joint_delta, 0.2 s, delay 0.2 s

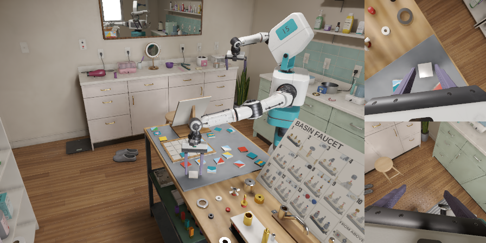R joints 149 23 -133 91 -60 103 -48, 441 -283 337, 0 -50 -87, -100 0 0, 128. L joints 95 65 -119 39 100 -76 83, 433 717 33, -6 17 -98, 94 33 0, 64. Torso joints 377. Base. Camera 101 1706 850, 33 -83 -45, -93 -38 1

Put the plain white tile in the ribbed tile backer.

L490498503497504507499500 B500500500
